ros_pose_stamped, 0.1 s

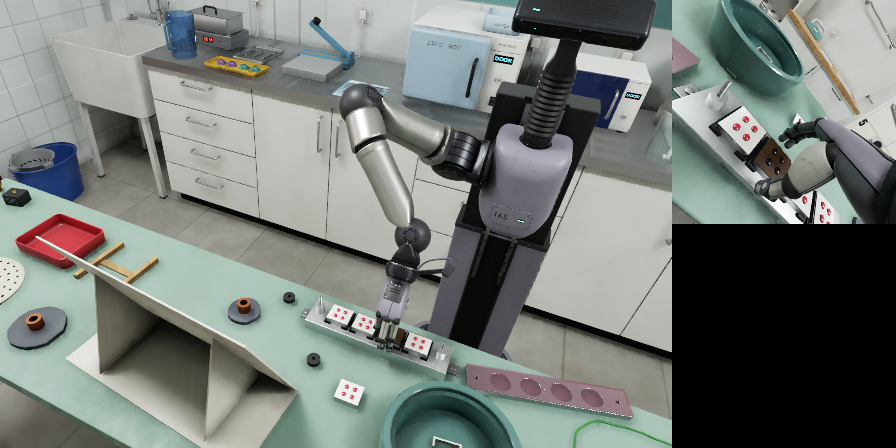R 472 -155 44, 0 0 -100, 100 1 0, 57, tips 13 5 105, 20 74 106, 5 74 105, -8 34 56. Base. Camera 1072 -44 765, -74 -30 -61, -42 91 5
pose: {position: {x: 0.4717, y: -0.1553, z: 0.0436}, orientation: {x: 0.704, y: 0.711, z: 0.001, w: 0.001}}
gripper: {position: 0.0569}
thumb: {thumb_x: 0.0126, thumb_y: 0.0045, thumb_z: 0.1046}
index: {index_x: 0.0197, index_y: 0.0741, index_z: 0.1055}
middle: {middle_x: 0.0053, middle_y: 0.0740, middle_z: 0.1052}
ring: {ring_x: -0.0082, ring_y: 0.0337, ring_z: 0.0559}
base: {forward: 0.0000, left: 0.0000, turn_left: 0.000}

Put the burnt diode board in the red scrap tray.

pose: {position: {x: 0.4717, y: -0.1555, z: 0.0401}, orientation: {x: 0.704, y: 0.711, z: 0.002, w: 0.002}}
gripper: {position: 0.0573}
thumb: {thumb_x: 0.0127, thumb_y: 0.0041, thumb_z: 0.1046}
index: {index_x: 0.0198, index_y: 0.0745, index_z: 0.1055}
middle: {middle_x: 0.0053, middle_y: 0.0741, middle_z: 0.1058}
ring: {ring_x: -0.0082, ring_y: 0.0337, ring_z: 0.0560}
base: {forward: 0.0001, left: 0.0000, turn_left: 0.000}
